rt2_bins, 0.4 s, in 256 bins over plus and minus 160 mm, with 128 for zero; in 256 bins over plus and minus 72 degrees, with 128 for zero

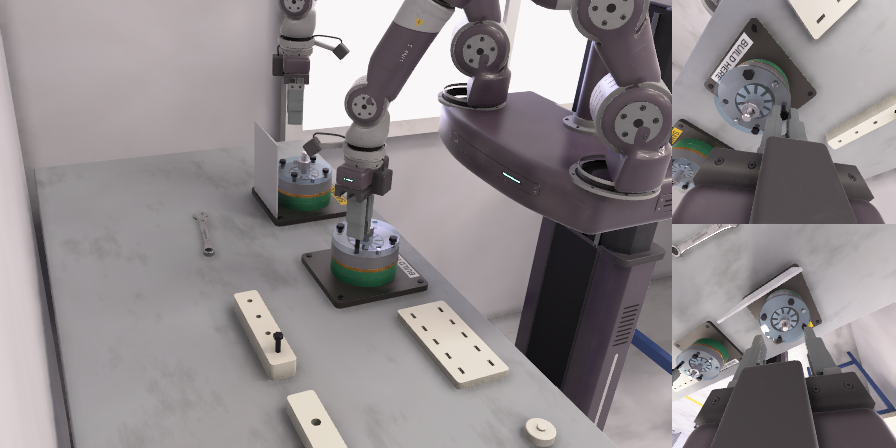R 348 -379 1053, 0 0 -100, -33 -94 0, 56. L 364 -36 969, 0 0 -100, 81 59 0, 12. Base. Camera 844 872 1527, -38 -79 -47, -91 41 6

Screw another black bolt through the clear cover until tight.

0 128 128 128 128 128 128 103 128 128 120 128 128 128 255 128 128 128
